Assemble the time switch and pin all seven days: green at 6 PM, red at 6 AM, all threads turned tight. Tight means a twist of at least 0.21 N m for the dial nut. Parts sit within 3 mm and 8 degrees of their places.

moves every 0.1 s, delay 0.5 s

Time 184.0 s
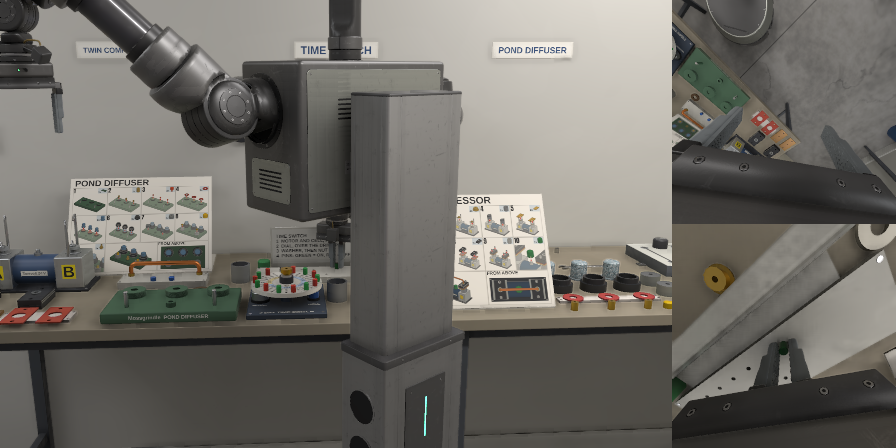C513 R498642705500600500594500465012e545533702 L352531556500600500423500436110e384453502

R477473473500502499500
R471479467500503499500
R468487464500504500500
R468490463500504500500e466498496
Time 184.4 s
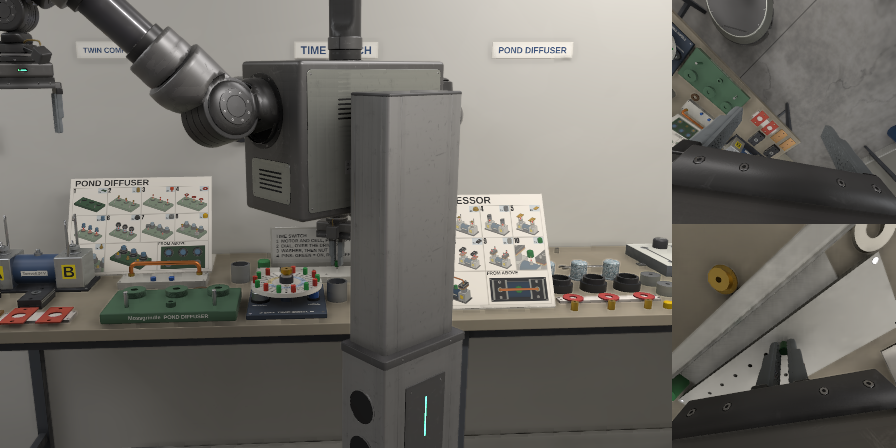C513 R498639705500600500594500465011e546531703 L352531557500600500423500436110e384453502

R468492462500504500500e461497494
R468493463500504500500
R467495462500504500500
R467496462499504500500
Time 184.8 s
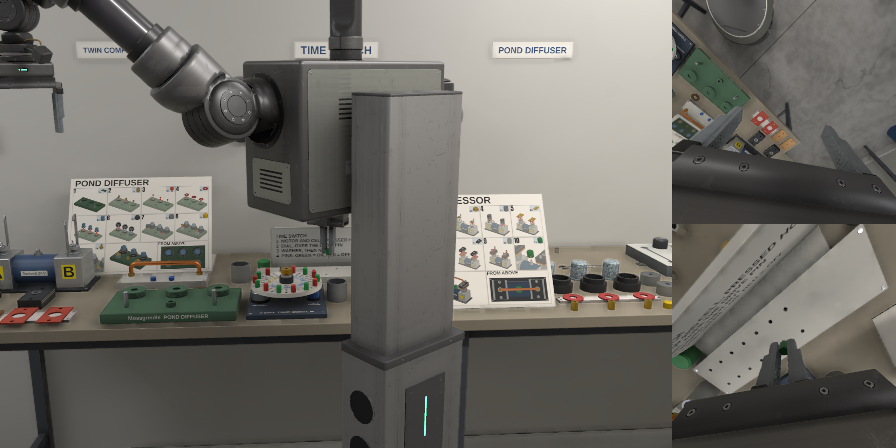C513 R488628694500600500592500461011e537526703 L352531556500600500423500436110e384453502

R469498464499504500500
R472501468500504500500
R478504474500504500500
R486508483500503500500e480504490
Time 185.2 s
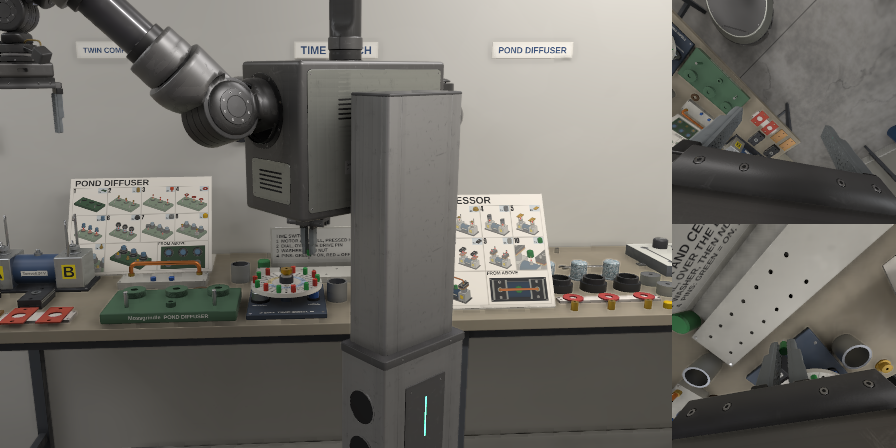C513 R475625679500600500590500456011e521526699 L352531556500600500423500436110e384453503

R493508491500502501500e489503494
Re496503498
hold
hold
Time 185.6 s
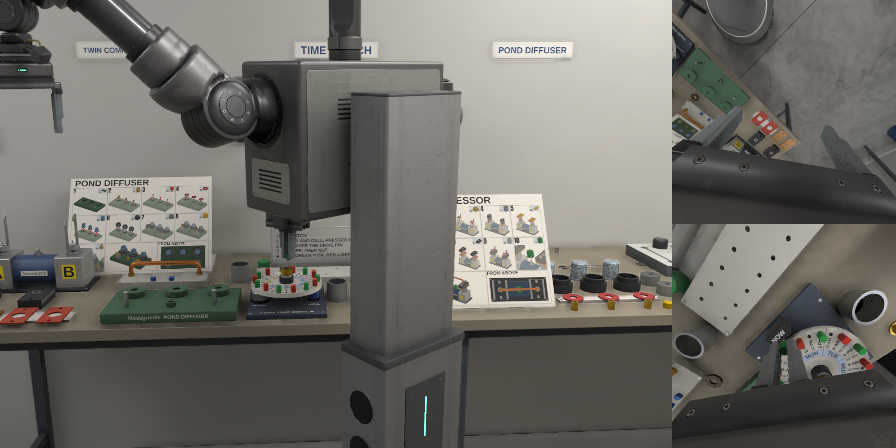C513 R463625664500600500587500451011e507529693 L351531556500600500423500436110e384453502

hold
R500502500
R500504500
R500507500
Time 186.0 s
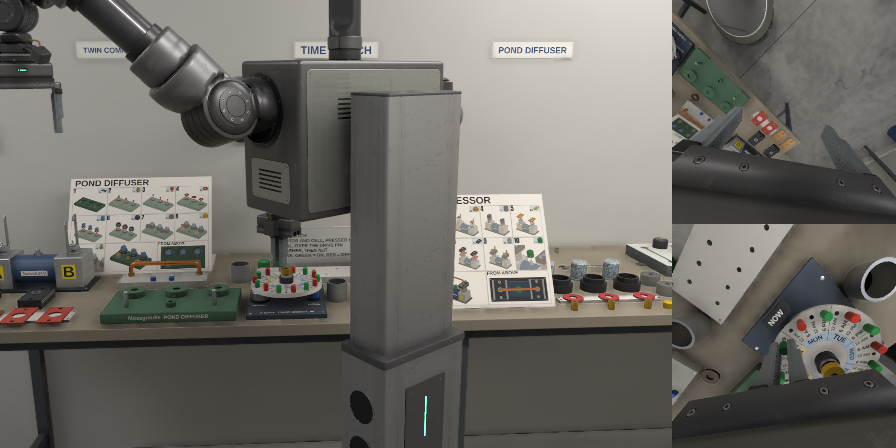C513 R460627661500600500586500449011e504530692 L351531556500600500423500436110e384453502

R500508500
R500512500
R500514500
R500512500
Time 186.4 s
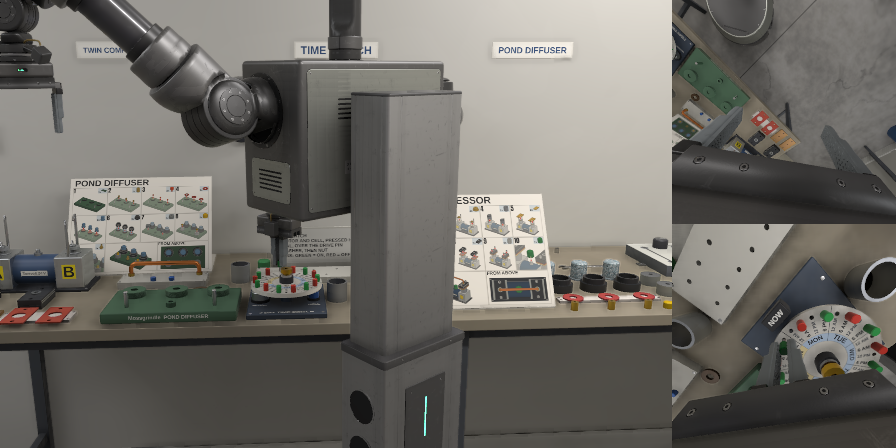C513 R460627661500600500586500449011e504530692 L352531556500600500423500436110e384453502

hold
hold
hold
R500504500
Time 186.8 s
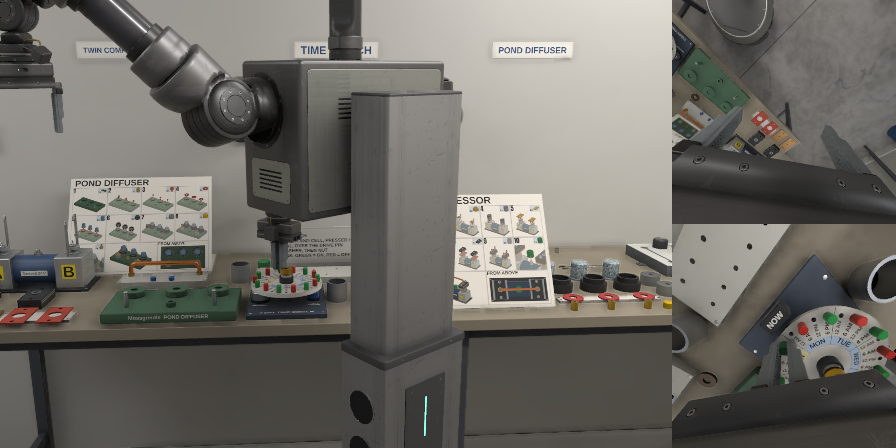C513 R460631661500600500586500449011e504533691 L352531556500600500423500436110e384453502

R501501500500500499512
R500500500
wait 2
R501498500
R501488500
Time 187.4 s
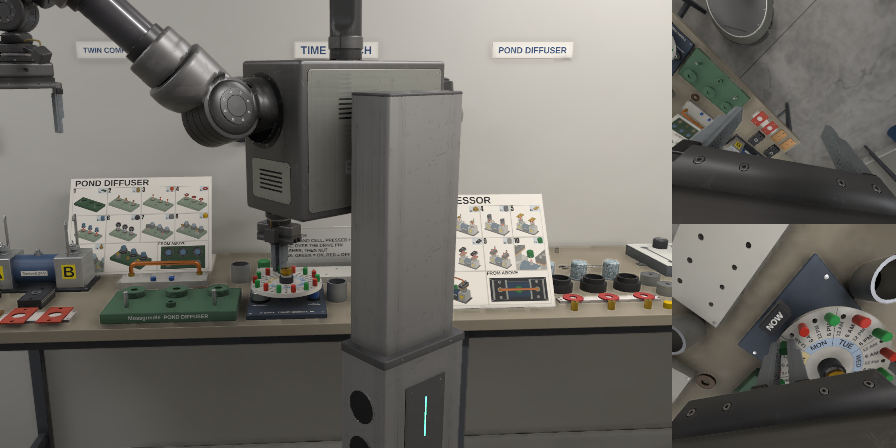C513 R460632661500600500586500449011e504533691 L352531556500600500423500436110e384453502

R501476500
R502465501
R506460503500500500540e509469507
R513459507500500500540e513458509
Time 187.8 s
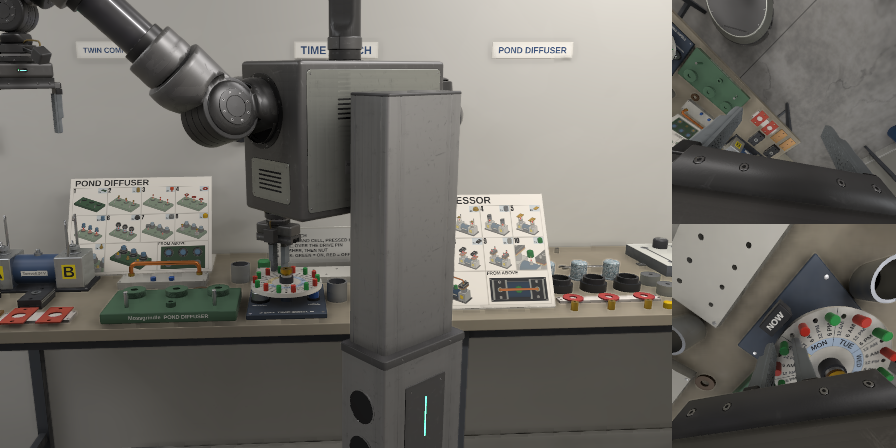C513 R460632661501600500586500449023e503533691 L351531556500600500423500436110e384453502

R520462509500500500540e519460509
R525469511500500500540e526470510
R526473512500500500529e529477510
R522481510e525484508
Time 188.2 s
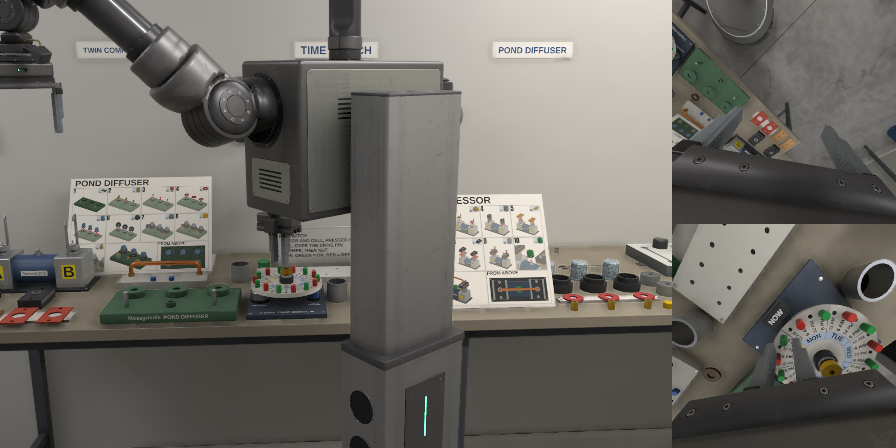C513 R460623661500600500586500449023e504528692 L351531556500600500423500436110e384453502

R515487507e516489504
R508494504
hold
hold
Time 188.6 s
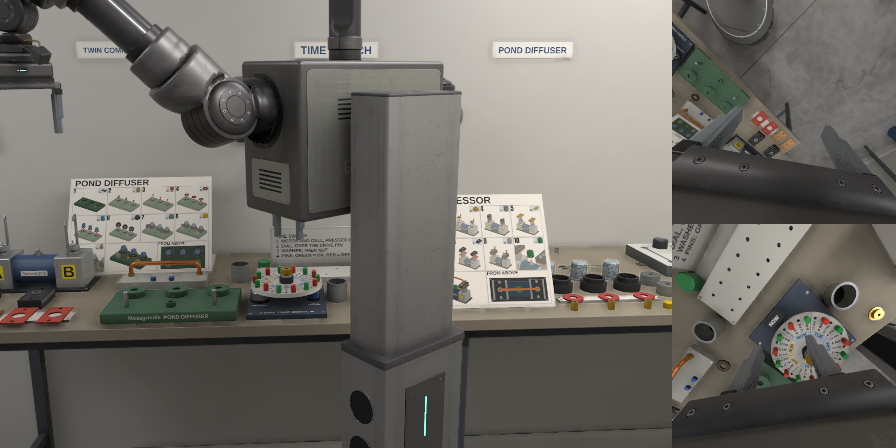C513 R467608664500600501586501449066e512513696 L351531556500600500423500436110e384453502

hold
hold
hold
hold
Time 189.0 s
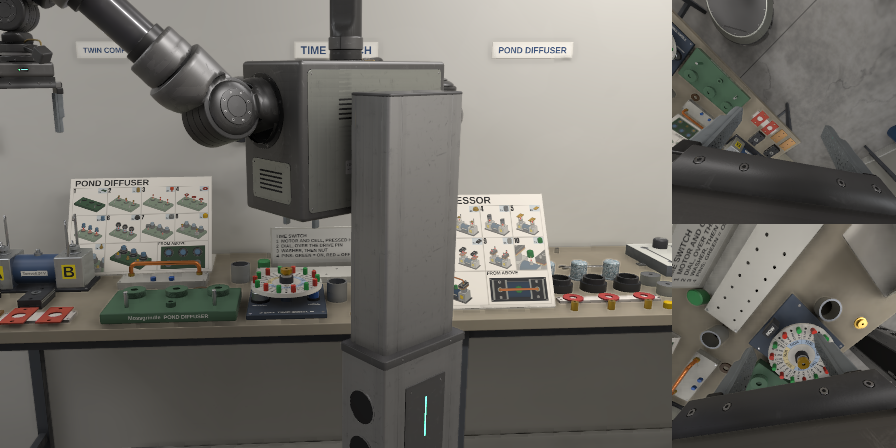C513 R474602668500600500586501449081e520508698 L352531556500600500423500436110e384453502

hold
hold
hold
hold
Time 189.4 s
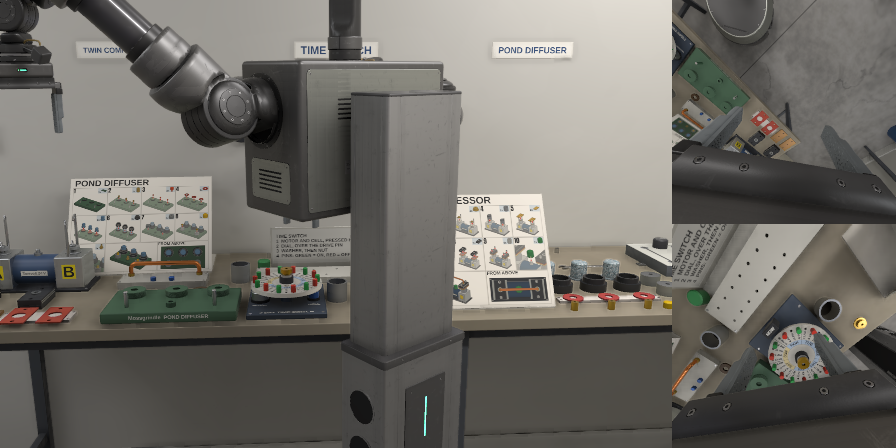C513 R474602668500600500586500449081e520508698 L352531556500600500423500436110e384453502

hold
hold
hold
hold
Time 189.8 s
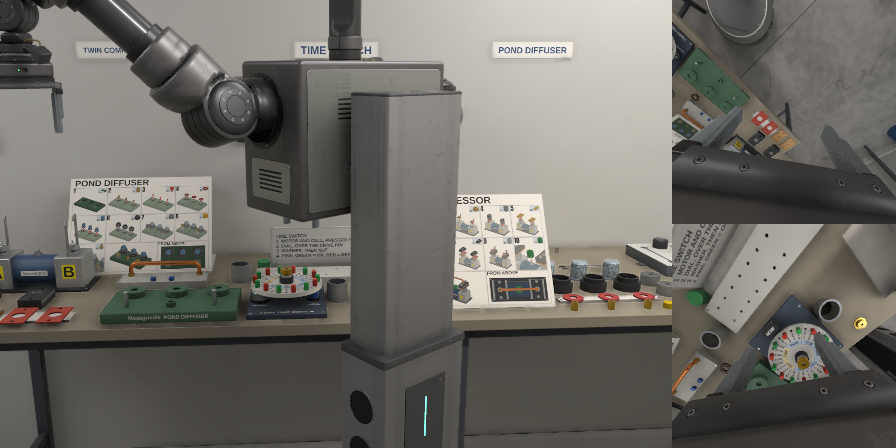C513 R474602668500600500586500449081e520508698 L352531556500600500423500436110e384453502

hold
hold
hold
hold
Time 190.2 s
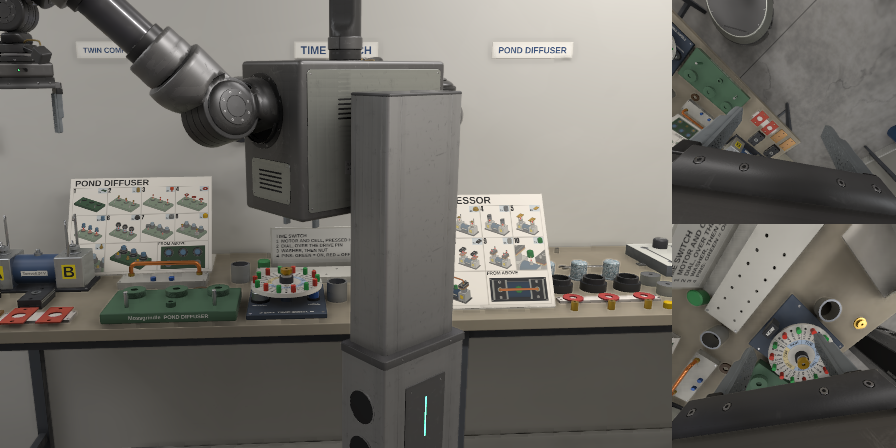C513 R474602668500600500586500449081e520508698 L352531556500600500423500436110e384453502

done
